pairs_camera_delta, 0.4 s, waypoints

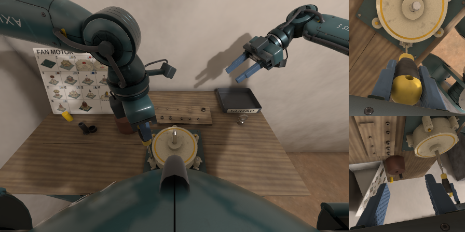R 205 -144 441, -72 59 36, 26 72 -65, 52. L -75 35 329, 2 68 74, 42 66 -62, 31. Base. Head 0 49. Camera 491, 0 -66 -75

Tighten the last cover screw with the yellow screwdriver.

R: position x=-1 y=+0 z=+0 rotation rx=+0.5 ry=+0.2 rz=+0.2 | L: position x=+4 y=+3 z=+3 rotation rx=+0.9 ry=+38.9 rz=+41.2 grip=-31 | base forward=+0 left=+0 turn_left=+0.0
